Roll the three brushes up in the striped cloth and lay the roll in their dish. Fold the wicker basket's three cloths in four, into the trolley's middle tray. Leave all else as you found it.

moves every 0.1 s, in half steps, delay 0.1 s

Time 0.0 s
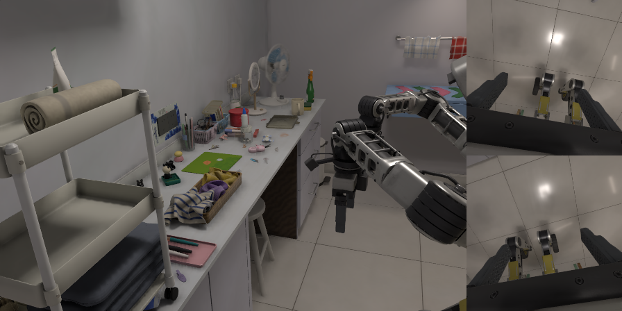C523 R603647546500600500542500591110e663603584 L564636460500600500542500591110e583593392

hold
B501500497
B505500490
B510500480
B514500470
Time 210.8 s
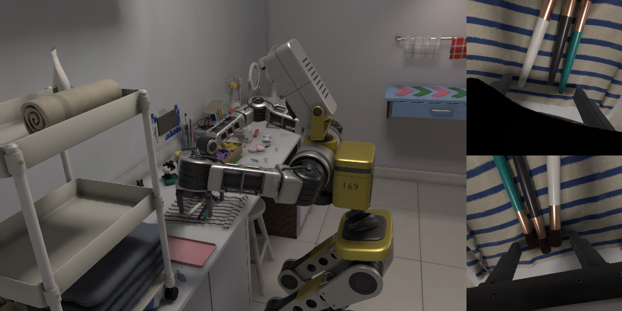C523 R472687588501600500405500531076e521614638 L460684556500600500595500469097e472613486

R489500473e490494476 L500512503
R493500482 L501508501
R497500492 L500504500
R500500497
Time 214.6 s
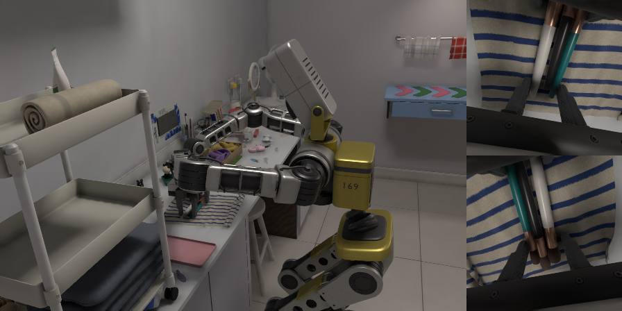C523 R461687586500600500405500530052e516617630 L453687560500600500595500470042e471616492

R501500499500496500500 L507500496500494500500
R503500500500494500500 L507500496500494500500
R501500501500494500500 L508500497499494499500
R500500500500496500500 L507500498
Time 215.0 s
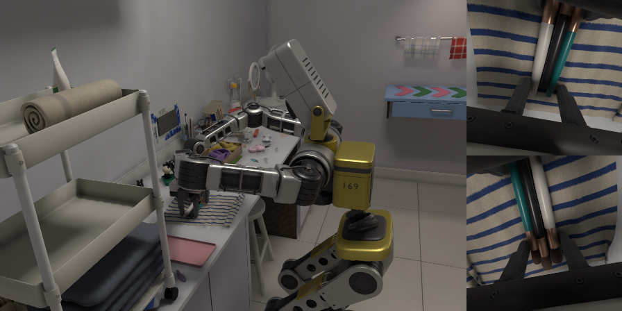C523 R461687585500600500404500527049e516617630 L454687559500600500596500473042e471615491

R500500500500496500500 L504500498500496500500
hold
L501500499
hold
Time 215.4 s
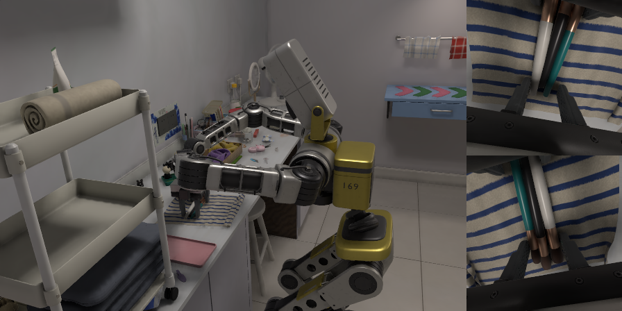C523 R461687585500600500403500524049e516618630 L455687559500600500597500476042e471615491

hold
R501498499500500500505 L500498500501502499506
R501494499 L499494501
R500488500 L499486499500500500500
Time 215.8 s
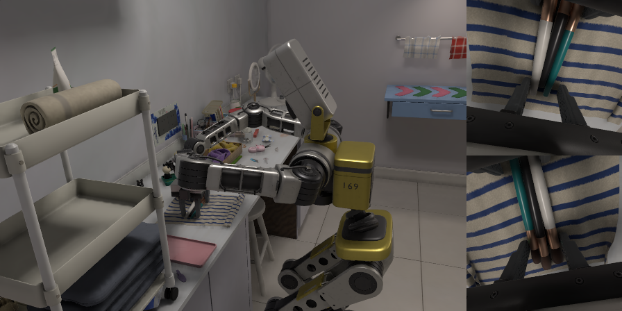C523 R461687585500600500403500524049e516617630 L455687559500600500597500476048e471615490

R500480503 L499478499
R499468504 L494468497
R494464506500502500495e503480497 L486462497500500500496
R483472515e500488494 L472472495
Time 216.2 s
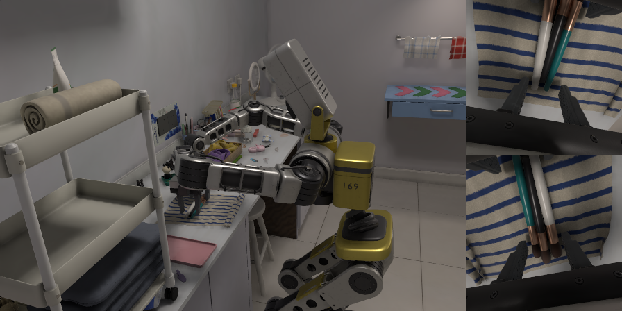C523 R461682586500600500403500524054e517615631 L455682558500600500597500476048e472613490

R474482525500500500495e497500494 L460484492500500500496
R470492529e494506492 L453494491
R468496528500500500495e493506487 L452498493500500500497
R468498528 L452498493
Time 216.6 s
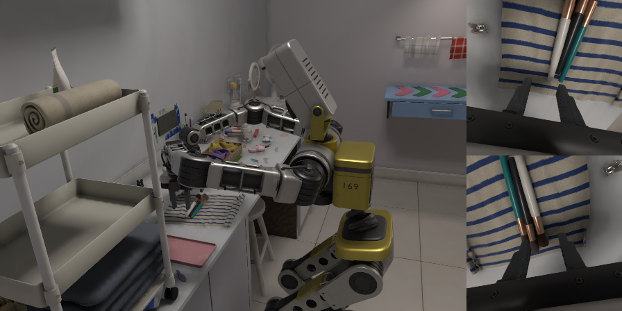C523 R456678590500600500403500524044e516614629 L447678557500600500597500476040e472613490

R467498529500500500496 L453498494500500500496
R467498529 L453498494
R469500526500500500497 L455498493
R474498522 L462498494e500500514
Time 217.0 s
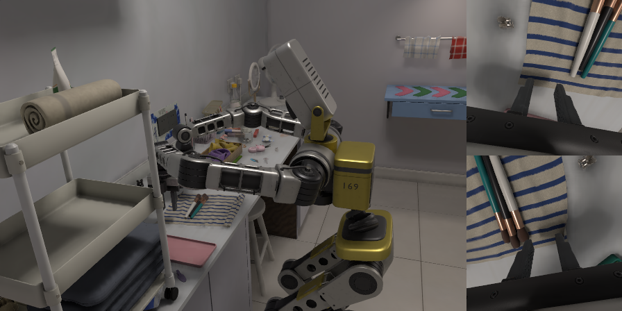C523 R449677597500600500403500524035e515617626 L436677555501600500597499476033e471615493

R482498516 L473500496
R492500509 L486498497
hold
hold
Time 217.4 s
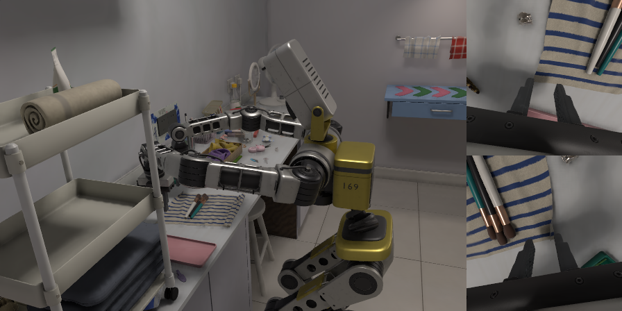C523 R445677600500600500403500524032e513619623 L430677554501600500597499476033e471615495

hold
R496504502 L499506501
R494510503500500500497 L497512500499500501500
R493518504 L497518500
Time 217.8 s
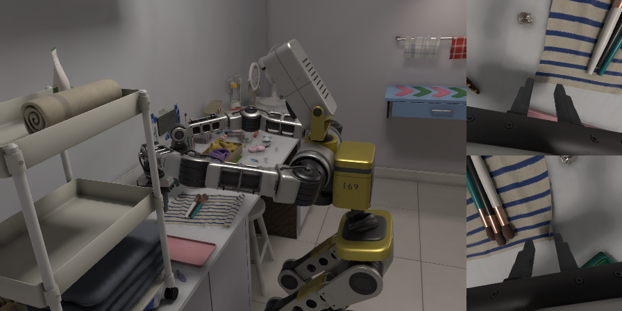C523 R444678600500600500403500524032e513619623 L430678554501600500597499476033e471616495

R492522503501498501500 L497522500
R492524503 L496524502
R494524503 L497526500
R496524502 L500526500
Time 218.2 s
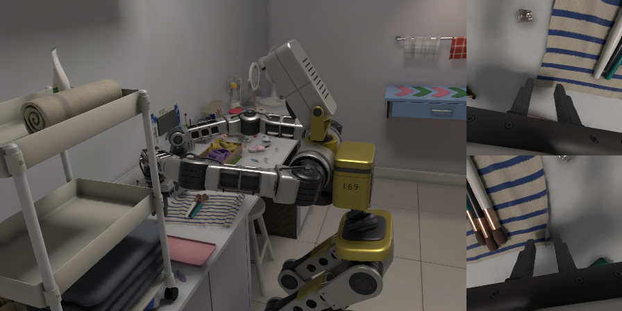C523 R443682601500600500403500523029e512622621 L429682554500600500597500476033e470618496

R497524500 L500524500
R500520500 L500518500
R501514501 L500514500
hold
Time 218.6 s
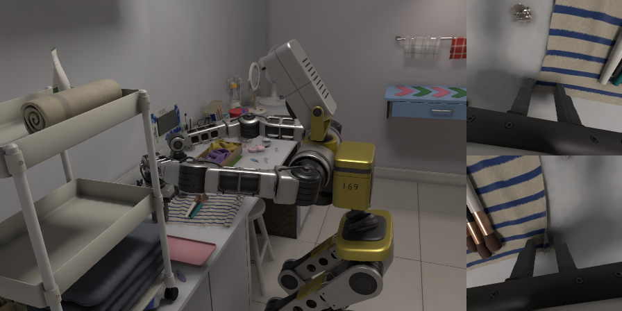C523 R442687601500600500403500523029e512625620 L429687554500600500597500476033e470620496

R500502500
hold
L499500501501500501500
hold
hold
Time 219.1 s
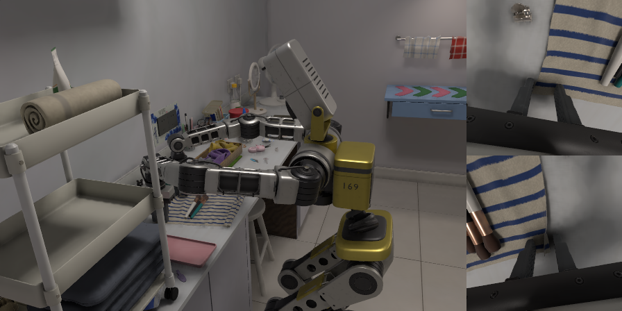C523 R442688601500600500403500524029e512626621 L429688555500600500597500476033e470621496

hold
R500502500 L501502499
R501506499499502499495 L500502497499498499494
R501508499 L501502499
R501508499500500500493 L503504500500500500495
R501508499 L504504498
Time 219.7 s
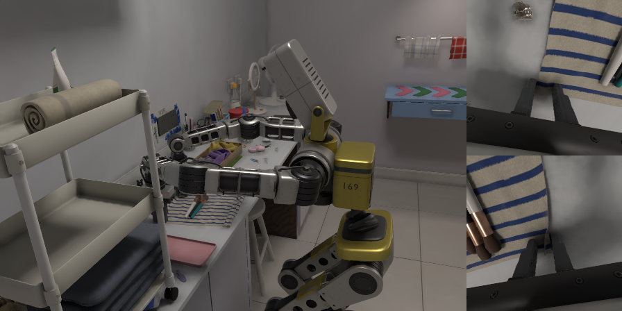C523 R442688601500600500403500524024e512626620 L429688554500600500597500477027e470621496

R503508500500500500496 L503504497500500500495
R504508498 L503506500
R503506500500500500497 L503506500500500500496
R503508500 L504504498
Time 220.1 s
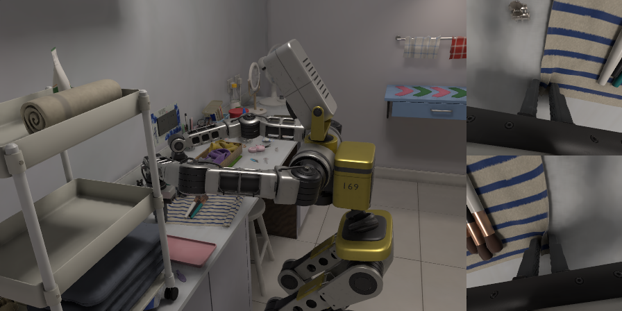C523 R443688601500600500403500524016e512626621 L430688554500600500597500477017e470621495

R503508500500500500493 L503504497500500500494
R507506498499500499493 L506504497499500499493
R507506498 L507504498
L506506497500500500495
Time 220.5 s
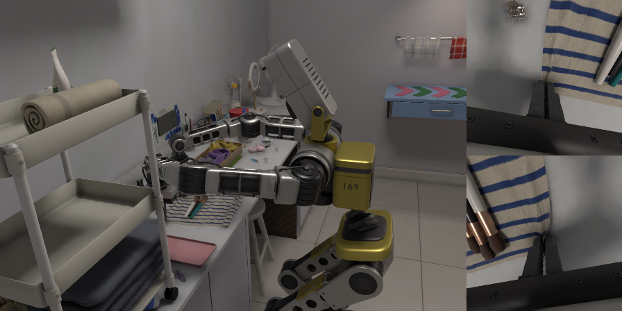C523 R444688601500600500403500524006e512625623 L431688554500600500597500476003e470621495

R503506500
R503506500500500500490
L500504500
hold
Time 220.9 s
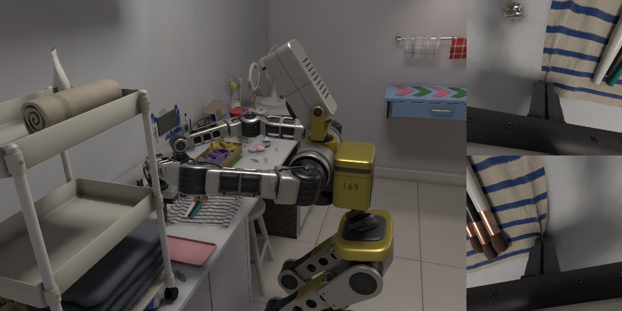C523 R444688601500600500403500524002e513625624 L431688554499600500597501476002e470621494

hold
R503498500 L501496499
R503490500501500501500 L504488498500502503500
R506482500503500506500 L506482497503502506500
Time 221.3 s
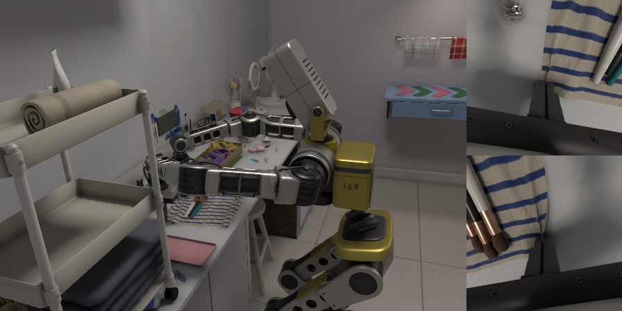C523 R445688601500600500403500524002e513625624 L432687554500600500597500476002e470620494

R507480498502500507500 L507480498502500507500
R507482498502500507500 L508480497502500507500
R510482498503500508500 L511482497503500508500
R514480497502500510500 L514480497503500508500
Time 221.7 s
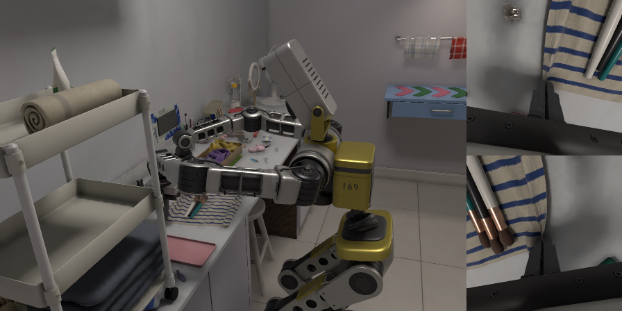C523 R446683600494600502403494524002e515621628 L433683553494600501597506476002e471618490

R517480497503500511500 L520478497503500511500
R520480497505500513500 L524478495503500514500
R522480494503500514500 L528478494503500514500
R524484495503500514500e523470528 L530482492503500514500e512476470
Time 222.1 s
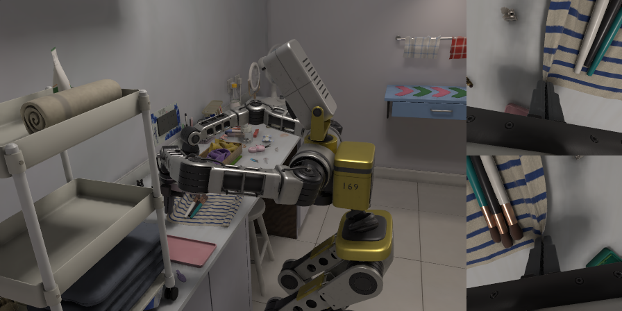C523 R450679599485599504404484524002e518616635 L438678552484599504596516476002e472614484

R524490495505500515500 L530488492503500514500
R522496494505500515500 L528496494505500515500
R524502495503500517500 L527502495505500515500
R524504495503500517500 L525504494503500517500
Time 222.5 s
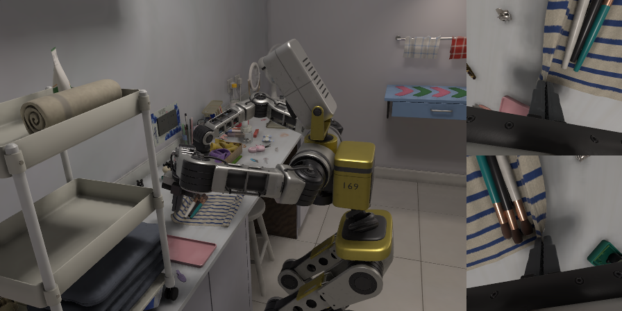C523 R456677598473596507407472523002e523611640 L444676551473596507593528477002e475610478

R522504494503500517500 L525506494505500518500
R520506497505500515500 L524510495506500517500
R520506497505500515500 L524510495503500514500
R520508497505500513500 L522512494502500513500
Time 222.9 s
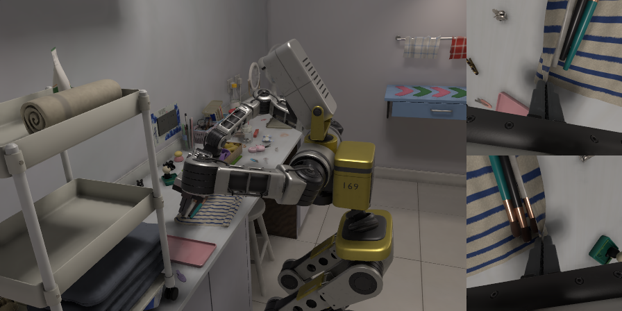C523 R460678597461591510411459522002e527608644 L450678550460591510589541478002e476610474

R520508497503500511500e507492504 L521512495503500511500
R518510495502500510500e506492503 L520516494503500508500
R517510497503500508500 L518518495503500508500
R516512498502500507500 L518520495502500507500
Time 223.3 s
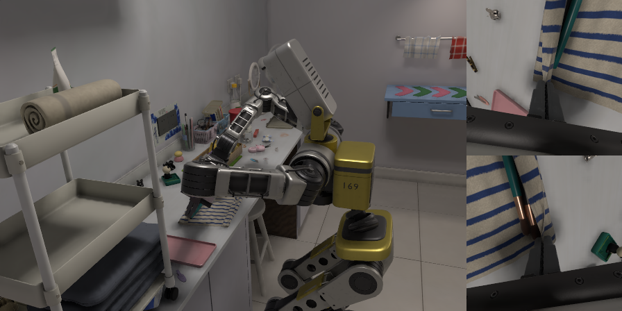C523 R465680596453587512415452521002e529607646 L455681548453587512585548479002e476611473

R514512497500500506500 L517520497500500506500
R508510497 L510512498
R503504500501500501500
hold
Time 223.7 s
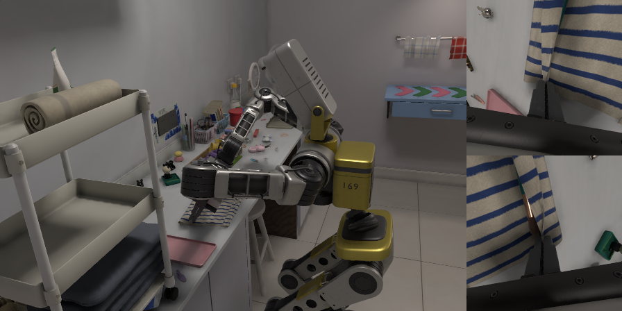C523 R467682596450586512417449521002e529607646 L457684548450586513583552479002e476613474

hold
R501498499 L501498501500498503500
R504496498
R506496500 L503498500
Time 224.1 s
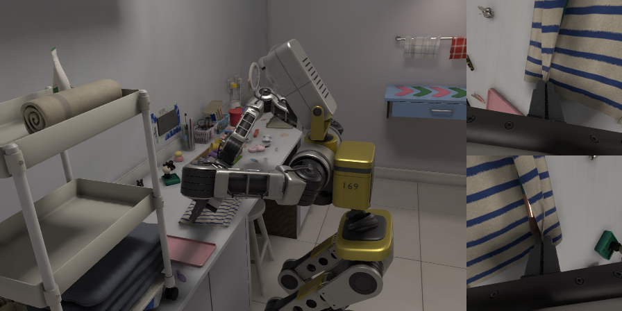C523 R467682596450586513417448520002e529607646 L458684548449585512583552480002e476613474

R506498500 L504498498
R504500498 Le501492501
R504500498500500500510 L503500500500500500510
L503500500
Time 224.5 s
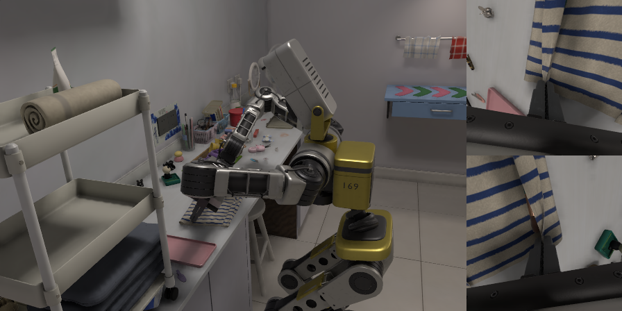C523 R468681595450586513417448520002e529607646 L458683548449585512583553480003e476612474

L503500500
hold
hold
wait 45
R500500500500500500509 L500500500500500500509
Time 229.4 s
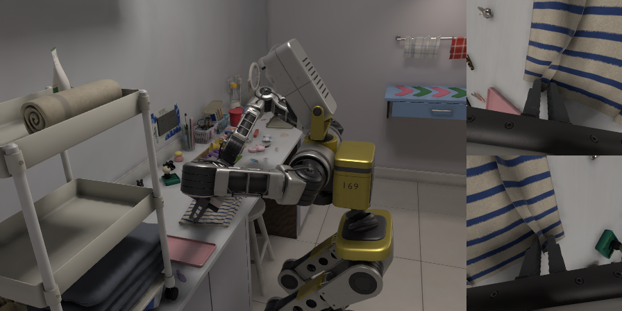C523 R469681595450586513417448520012e529607647 L459683548449585512583552480012e476612474

R501498499 L501500499
R504498498500500500511 L503500500500500500508
R507498498 L506498500
R508496500498500496500 L510494498498500496500
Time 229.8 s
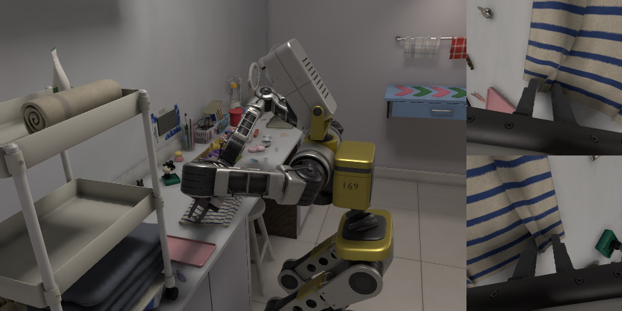C523 R469681595450586513417448520024e529607647 L459683548449585512583553480024e476612474

R514492497497500492500 L514490494498500490500
R520490494497500489500 L518490495498500487500
R524490492497500486500 L522490494495500485500
R528490494495500482500 L527486492494500483500
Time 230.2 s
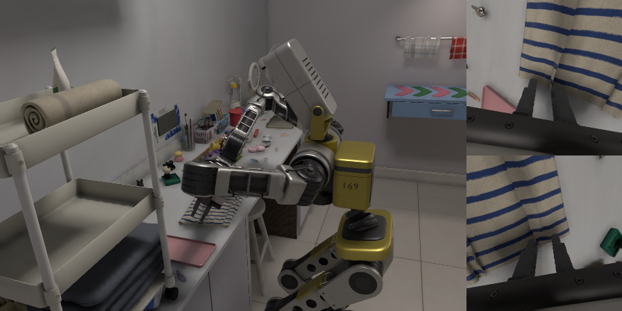C523 R473680594456589511414455521024e530606647 L463681547456589511586546479024e476610473

R535488492495500479500 L534484494495500482500
R542486491494500478500e509490503 L539486493495500476500
R549488492495500476500e510488504 L544486492494500475500
R549490492494500475500e509494505 L545486493494500475500
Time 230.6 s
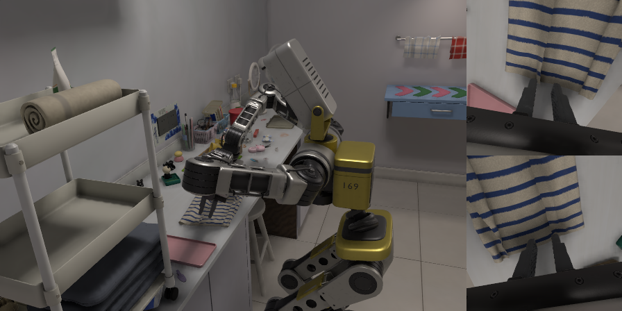C523 R481677593471595507407470523024e532604648 L471678545471595507593530477024e477608472

R546492492494500478500e507498507 L544490495494500478500
R542494493495500479500e506500506 L538494495495500479500
R538498495495500479500 L534494494495500482500
R532500495495500482500 L531496494495500482500
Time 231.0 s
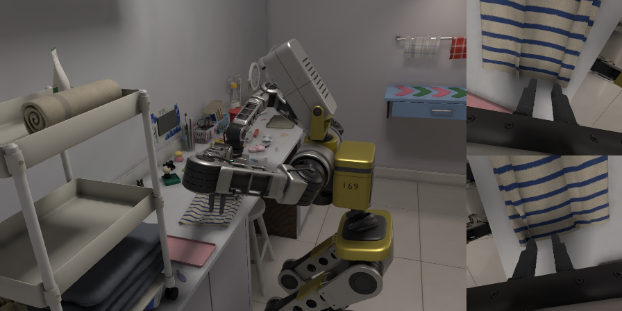C523 R492675591487599503404487524024e534603649 L480676544487599503596513477024e478607472

R531498496497500483500 L528498497495500482500
R528498497495500485500 L525498497495500485500
R516500498 L516500498497500492500e500494503
hold
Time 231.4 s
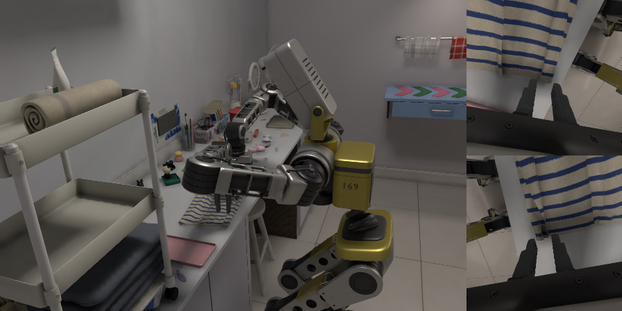C523 R498675590499600500403499524024e534604651 L486675543499600500597501476024e478608472

hold
R500500500
hold
R500504500501500499500 L499504499
R497512500 L497510500
R497518500 L496516502
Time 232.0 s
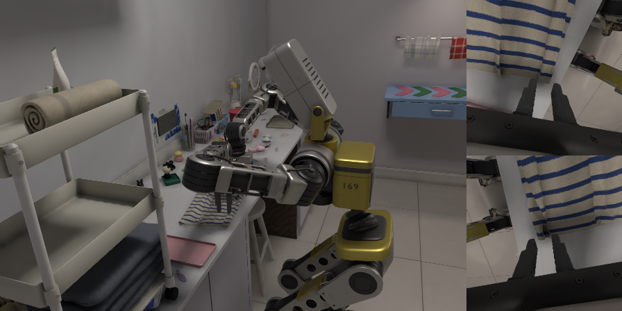C523 R498675590500600500403500524024e534604651 L486676543499600500597501476024e478607473

R496520502 L496520502501500499497
R496522502 L496522502
R497522500 L496522502
R497522500 L497522503500500500496
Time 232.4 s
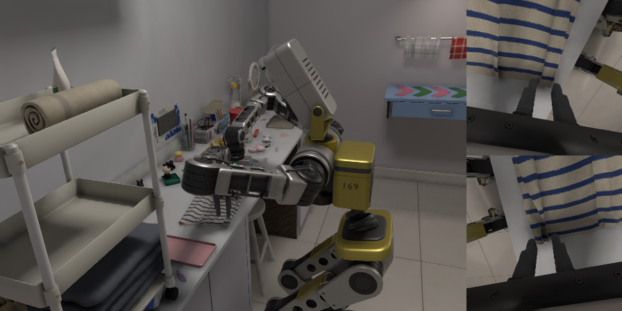C523 R497680590500600501403500524024e533607650 L485680543500600500597500476024e477610473

R500522500499500499500 L499522501
R500522500e496506499 L499522501
R500522500 L500520500
R500518500 L500516500
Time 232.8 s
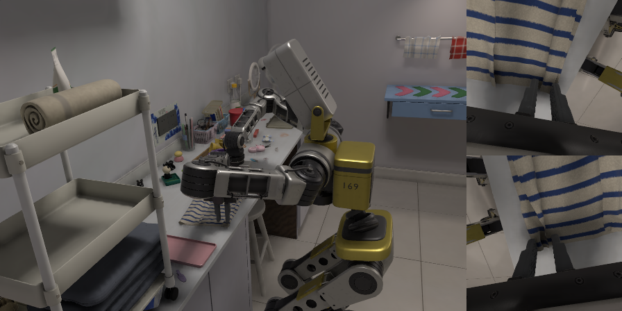C523 R497685590501600500403501524024e532609650 L484685544500600500597500476020e476612474

R500514500 L500512500
L500506500
hold
R500500500500500500497 L500500500
